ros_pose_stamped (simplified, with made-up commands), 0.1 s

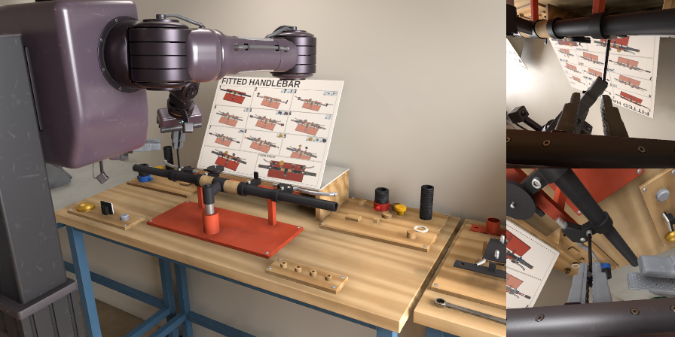R 457 114 198, 28 45 -85, -85 53 0, 5. L 404 144 205, 74 -67 -9, 67 74 0, 26. Base. Camera -479 -784 545, 78 54 -32, 55 -83 -5
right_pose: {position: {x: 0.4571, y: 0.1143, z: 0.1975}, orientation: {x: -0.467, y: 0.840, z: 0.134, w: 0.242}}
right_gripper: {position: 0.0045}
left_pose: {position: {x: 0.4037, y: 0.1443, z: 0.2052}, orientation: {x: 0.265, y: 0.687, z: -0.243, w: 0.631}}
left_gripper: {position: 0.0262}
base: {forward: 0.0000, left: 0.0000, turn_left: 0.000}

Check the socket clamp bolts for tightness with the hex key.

right_pose: {position: {x: 0.4583, y: 0.1144, z: 0.2027}, orientation: {x: -0.470, y: 0.838, z: 0.134, w: 0.242}}
right_gripper: {position: 0.0004}
left_pose: {position: {x: 0.4040, y: 0.1445, z: 0.2053}, orientation: {x: 0.265, y: 0.687, z: -0.243, w: 0.631}}
base: {forward: 0.0001, left: 0.0000, turn_left: 0.000}
